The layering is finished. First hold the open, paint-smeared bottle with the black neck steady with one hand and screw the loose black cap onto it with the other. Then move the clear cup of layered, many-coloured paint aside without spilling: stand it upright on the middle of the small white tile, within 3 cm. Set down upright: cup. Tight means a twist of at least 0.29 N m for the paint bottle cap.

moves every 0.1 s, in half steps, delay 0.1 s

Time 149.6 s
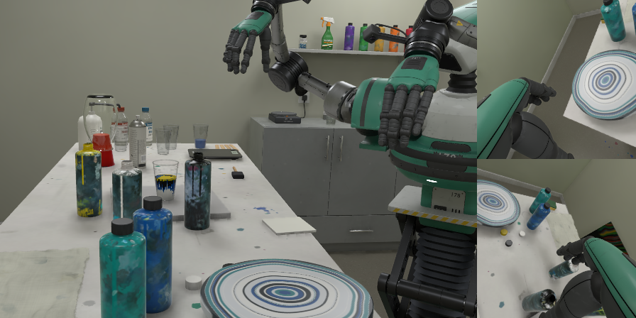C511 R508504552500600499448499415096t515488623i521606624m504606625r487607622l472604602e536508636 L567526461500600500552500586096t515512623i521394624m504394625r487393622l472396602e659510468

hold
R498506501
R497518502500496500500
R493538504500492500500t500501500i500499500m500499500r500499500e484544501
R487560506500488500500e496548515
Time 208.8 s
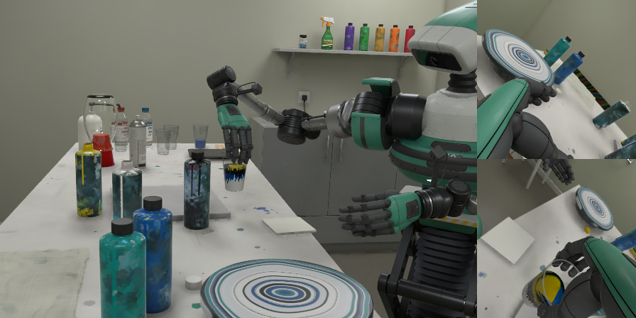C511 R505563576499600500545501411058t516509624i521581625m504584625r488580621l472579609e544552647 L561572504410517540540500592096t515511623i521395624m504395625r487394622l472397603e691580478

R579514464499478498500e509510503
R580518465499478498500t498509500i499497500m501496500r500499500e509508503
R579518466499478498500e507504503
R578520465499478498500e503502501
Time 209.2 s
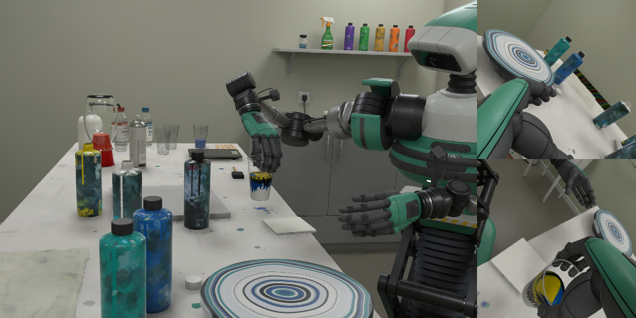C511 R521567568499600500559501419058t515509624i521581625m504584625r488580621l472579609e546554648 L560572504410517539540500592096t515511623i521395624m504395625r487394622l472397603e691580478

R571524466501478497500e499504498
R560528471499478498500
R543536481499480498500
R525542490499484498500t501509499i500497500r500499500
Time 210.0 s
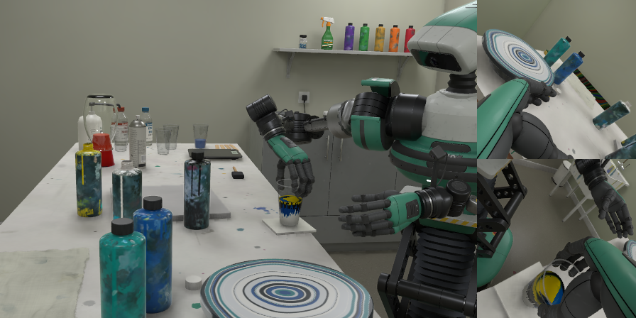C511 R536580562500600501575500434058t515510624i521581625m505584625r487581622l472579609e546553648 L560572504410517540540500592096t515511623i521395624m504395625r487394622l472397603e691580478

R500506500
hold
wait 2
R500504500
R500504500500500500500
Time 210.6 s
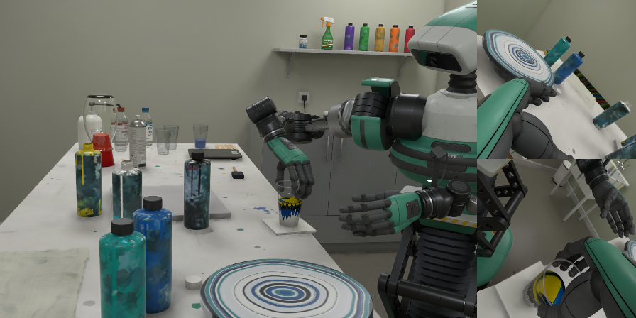C511 R536580562500600500575500434058t515509624i521581625m505583625r487580622l472579609e547553649 L561572504410517539540500592096t515511623i521395624m504395625r487394622l472397603e691580478

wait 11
Rt500507500i500498500m499497499
Rt500503500i500499500m500499500
Rt500499500i500501500m500501500r500501500
R500504500t500499500l500501500
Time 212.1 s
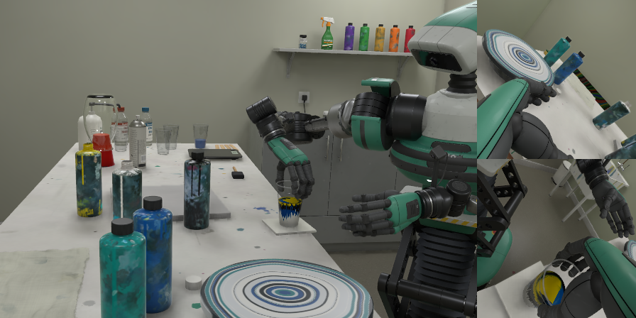C511 R536581562500600500575500434059t515508624i521581625m504584625r487580622l472579609e547553649 L561572504410517539540500592096t515511623i521395624m504395625r487394622l472397603e691580478

R500504500t500499500i500502500m500502500r500503500l500503500
Rt500498500i500503500m500503500r500503500l500504500
Rt500496500i500505500m500505500r500505500l500505500
Rt500491500i500511500m500509500r500512500l500512498
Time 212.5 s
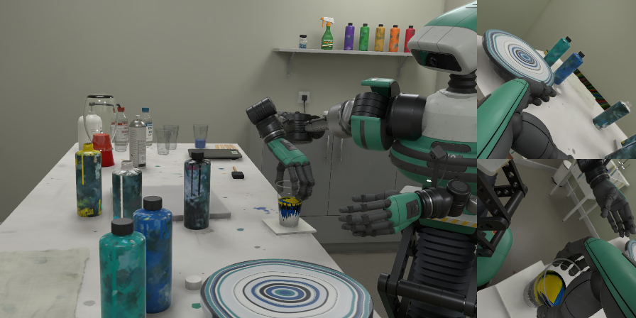C511 R536581562500600500575500434064t515506624i521583625m504587625r487583622l472583610e547553649 L561572504410517539540500592096t515511623i521395624m504395625r487394622l472397603e691580478

Rt500493500i500510500m500507500l500511497
hold
Rl500502499
hold
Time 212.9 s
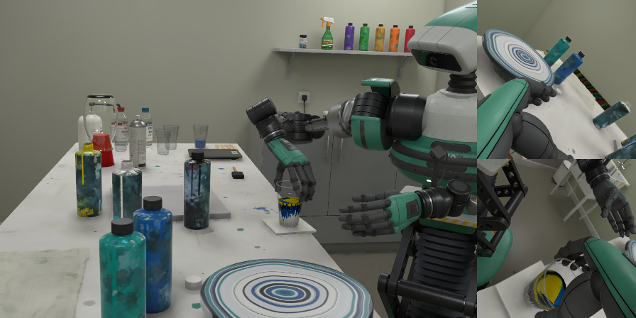C511 R536581562500600500575500434080t515499624i521594625m504594625r487594622l473592608e547553649 L561572504410517540540500592096t515511623i521395624m504395625r487394622l472397603e691580478

Ri500501500r500501500l499504498
R500488500t500494500i500506500m500506500r500507500l500507497e498506497
R500474500t500499500i500502500m500501500r500501500l500504499e493504493
R500456500t500496500i500504500m500505500r500505500l499507497e487498492
R500442500t500496500i500504500m500505500r500504500l499505497e482490491
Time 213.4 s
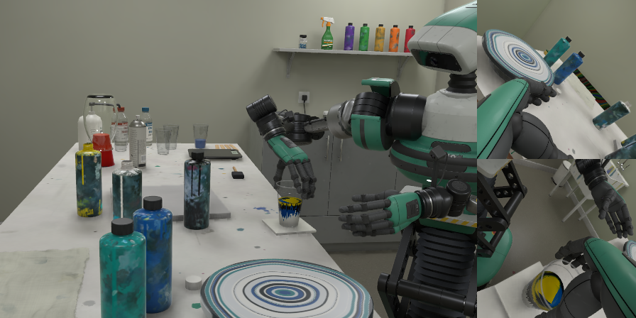C511 R536577562500600500575500434087t515496624i521598625m504597625r487598622l473597606e545554647 L561572504410517540540500592096t515511623i521395624m504395625r487394622l472397603e691580478

R500428500e474488483
R500420500e469484480
R500434500
R500456500
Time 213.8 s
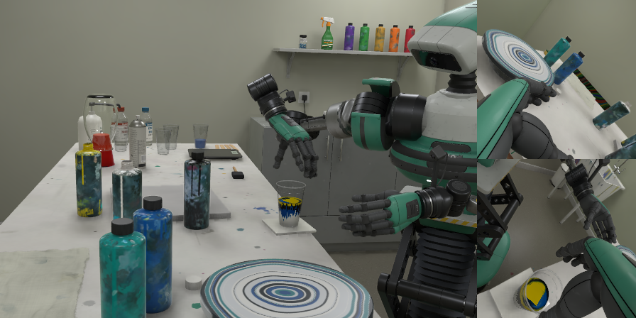C511 R536562562500600500575500434096t515491624i521603625m504602625r487602622l472599605e540551644 L561572504410517539540500592096t515511623i521395624m504395625r487394622l472397603e691580478

R500476500
hold
hold
hold
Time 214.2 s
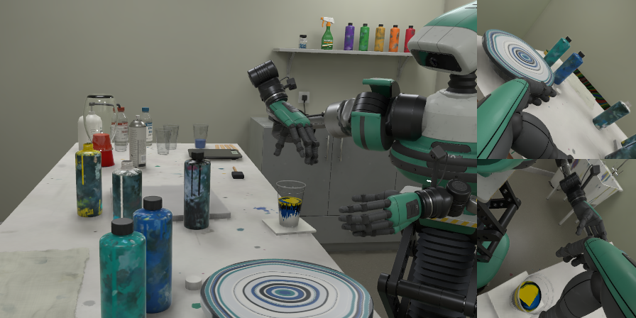C511 R536557562500600500575500434096t515491624i521602625m504602625r487602622l472599605e539550643 L561572504410517540540500592096t515511623i521395624m504395625r487394622l472397603e691580478

hold
hold
hold
R500502500
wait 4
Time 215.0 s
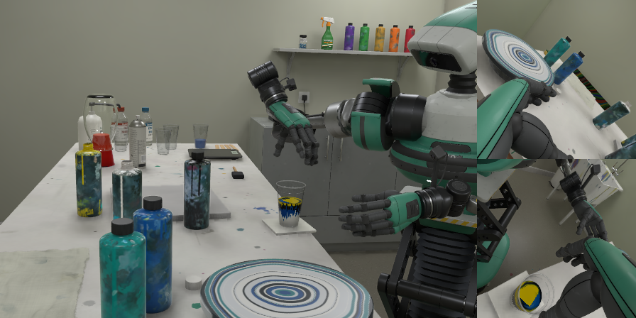C511 R536558562500600500575500434096t515491624i521602625m504602625r487602622l472599605e539550643 L561572504410517540540500592096t515511623i521395624m504395625r487394622l472397603e691580478

hold
hold
hold
hold
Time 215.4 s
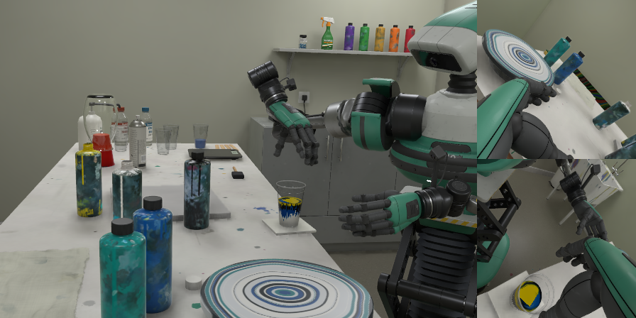C511 R536558562500600500575500434096t515491624i521602625m504602625r487602622l472599605e539550643 L561572504410517540540500592096t515511623i521395624m504395625r487394622l472397603e691580478

hold
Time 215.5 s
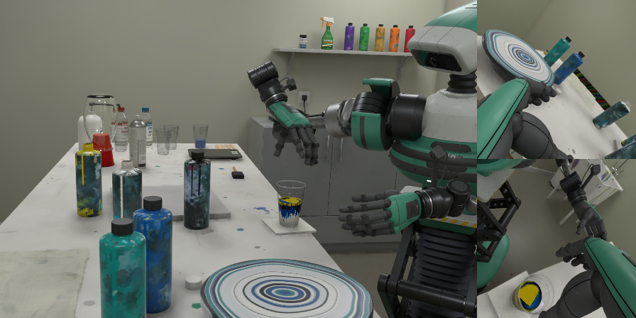C511 R536558562500600500575500434096t515491624i521602625m504602625r487602622l472599605e539550643 L561572504410517540540500592096t515511623i521395624m504395625r487394622l472397603e691580478

hold
hold
hold
hold
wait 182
done
